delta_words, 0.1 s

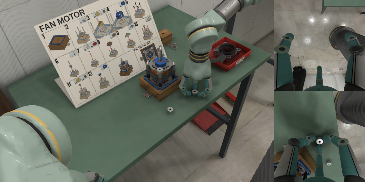R 153 659 617, 0 100 0, -16 0 -99, 26, tips 0 -21 147, 18 10 147, -18 10 146. L -127 445 125, 0 100 0, 35 0 94, 142, tips 0 82 147, 71 -41 147, -71 -41 147. Base. Camera 676, -5 72 69, 100 7 0

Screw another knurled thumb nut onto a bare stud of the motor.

R right 0 close 8t500504500i495498500m503499500 L right 0 tipaway 0 B500500500
